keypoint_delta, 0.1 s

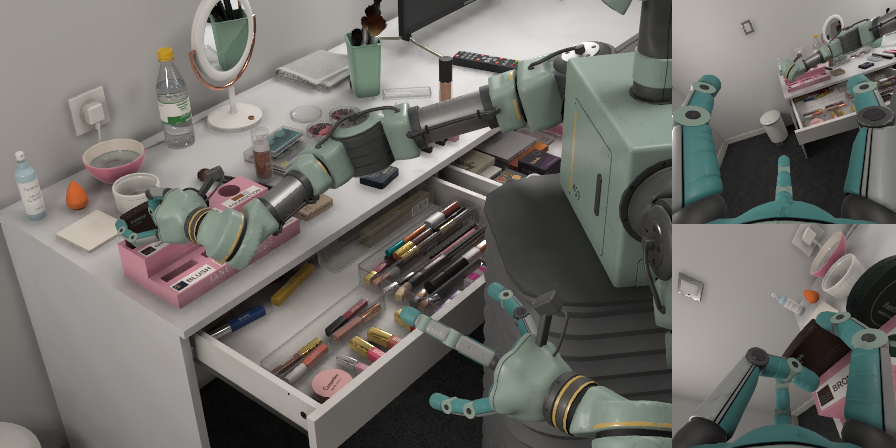R -377 812 1332, -73 9 68, 8 100 -5, 70, tips 0 28 102, 45 23 147, -45 23 147. L 85 695 810, -66 7 75, 72 -22 66, 142, tips 0 82 147, 71 -41 147, -71 -41 147. Base. Camera 953, -4 55 83, 100 6 0

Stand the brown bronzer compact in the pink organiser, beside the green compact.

R500507500501515500499485501i487498499m513498499 L500500500500500500500500500 B500500500
